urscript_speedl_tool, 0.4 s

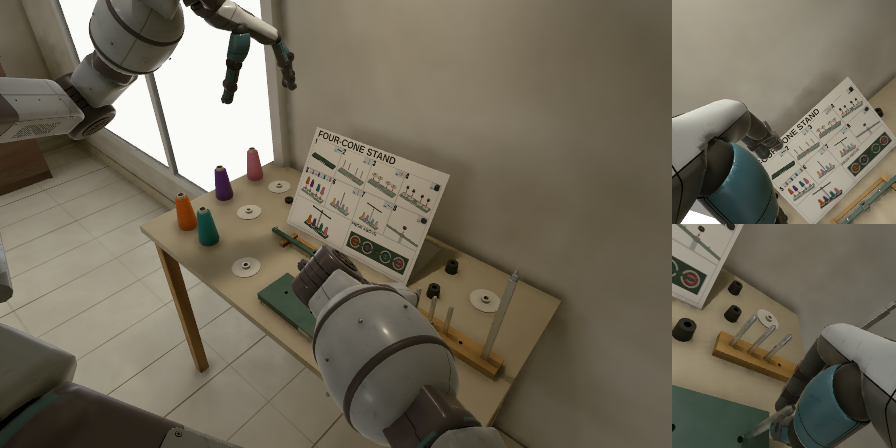R 117 667 504, 15 98 -9, 88 -9 47, 0, tips 21 46 152, 25 71 155, 9 56 78. L -151 308 846, 0 100 0, -79 0 -61, 119, tips 21 14 152, 30 -130 154, 6 -130 154. Base. Camera 789, 1 61 79, 100 -1 0

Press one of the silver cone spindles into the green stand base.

speedl(in_tool([0.006, 0.002, 0.024, 0.00, 0.00, 0.00]), a=5) # right
rq_move(255) # right
set_thumb([0.000, 0.000, 0.000]) # right
set_index([0.000, 0.000, 0.000]) # right
set_middle([0.000, 0.000, 0.000]) # right
speedl(in_tool([0.000, 0.000, 0.000, 0.00, 0.00, 0.00]), a=5) # left
rq_move(0) # left
set_thumb([0.000, 0.000, 0.000]) # left
set_index([0.000, 0.000, 0.000]) # left
set_middle([0.000, 0.000, 0.000]) # left
set_base([0.000, 0.000, 0.000])
